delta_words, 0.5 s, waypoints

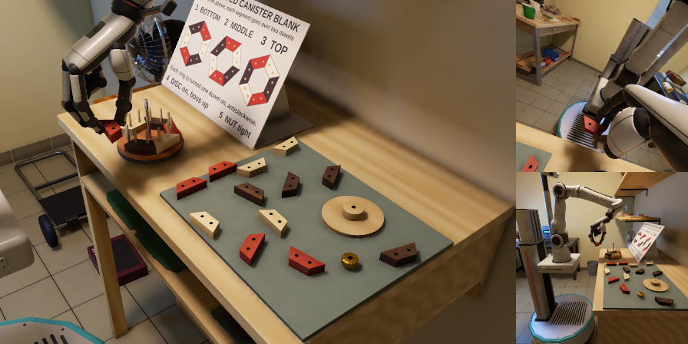R -277 509 894, 8 99 -14, -86 0 -50, 21, tips 21 45 176, 34 87 178, 9 88 177, -14 61 80, -31 59 72. Base. Camera 661, 1 57 82, 100 -2 0

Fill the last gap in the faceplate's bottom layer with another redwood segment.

R up 20 away 10 cw 1 close 15t501513496i498494498m500495498r500500500l501500500 B500499500
